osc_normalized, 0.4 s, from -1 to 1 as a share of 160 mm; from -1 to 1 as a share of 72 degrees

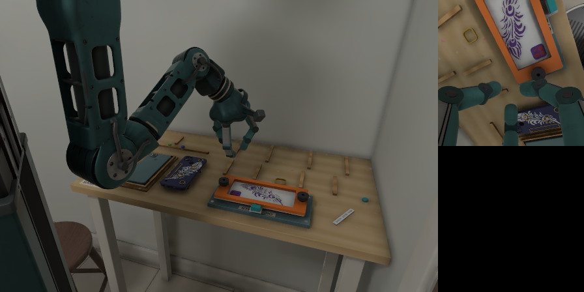R 369 96 129, 17 5 -98, -96 22 -15, 28, tips 0 -23 151, 19 11 150, -19 11 150. Base. Camera 28 -495 483, 40 80 -46, 89 -45 0

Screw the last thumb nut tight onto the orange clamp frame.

[-0.163, -0.055, -0.218, -0.037, 0.097, 0.122, 0.48, 0.000, -0.026, 0.012, 0.026, 0.015, 0.015, -0.026, 0.015, 0.015, 0.000, 0.000, 0.000]
